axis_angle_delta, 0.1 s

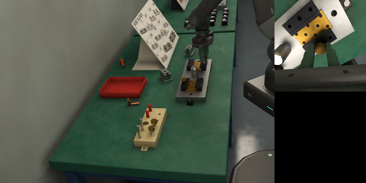R 235 -338 80, 0 0 -100, -93 -37 0, 24. Base. Camera 1015 976 830, -26 -82 -51, -91 38 -15

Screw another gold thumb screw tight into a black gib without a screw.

position: 0.1 0.0 -0.4; rotation: 1.00 0.01 -0.01 0.1; gripper: 0.0
